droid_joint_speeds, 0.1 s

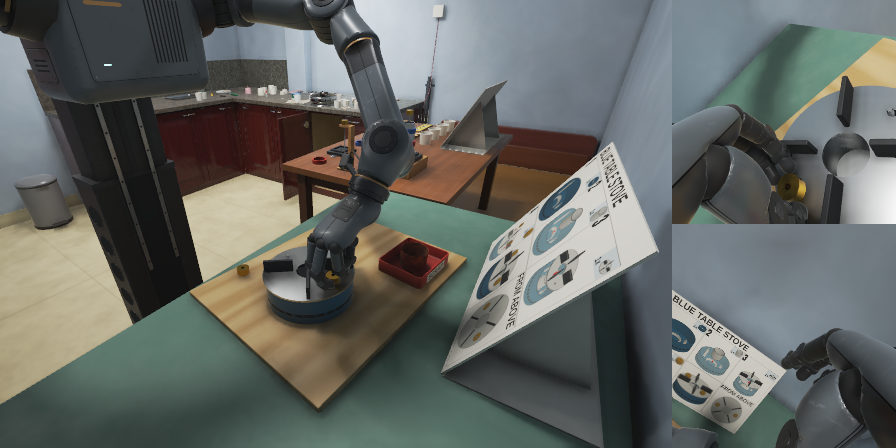R joints 110 35 -66 66 -103 90 -126, 599 68 557, 0 0 -100, 100 0 0, 96, tips 17 -13 122, 29 106 124, 6 107 125, -18 107 121. L joints 84 27 -125 60 -4 42 72, 564 -14 88, 1 1 -100, 21 98 1, 27, tips 17 -25 124, 26 -69 124, 6 -68 124, -13 -40 61. Torso joints 779. Camera 823 -385 424, -50 73 -47, 83 56 -1

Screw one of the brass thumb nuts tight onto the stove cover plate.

[-0.01, 0.02, 0.00, 0.02, 0.00, 0.00, 0.00, 0.00, 0.000, 0.000, 0.000, 0.000, 0.000, 0.000, 0.000, 0.000, 0.000, 0.000, 0.000, 0.000, 0.30, 0.48, -0.12, 1.31, 0.22, -1.98, 1.45, 0.71, 0.000, 0.000, 0.000, 0.000, 0.000, 0.000, 0.000, 0.000, 0.000, 0.001, -0.001, 0.013, 0.000]
